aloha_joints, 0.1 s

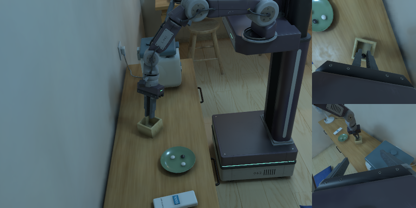R joints -5 6 141 93 36 45, 394 -3 353, 41 63 -66, 84 -54 2, 110. L joints 14 70 69 -19 31 54, 558 356 87, 15 21 -97, 80 -60 0, 17. Torso joints 617. Camera 422 1403 924, 8 -80 -60, -99 -1 -12
[0.243, 1.214, 1.204, -0.327, 0.543, 0.951, 0.15, -0.090, 0.097, 2.468, 1.625, 0.627, 0.787, 1.00, 0.617]

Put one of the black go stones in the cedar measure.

[0.245, 1.246, 1.178, -0.325, 0.536, 0.940, 0.11, -0.091, 0.097, 2.467, 1.624, 0.627, 0.788, 1.00, 0.617]
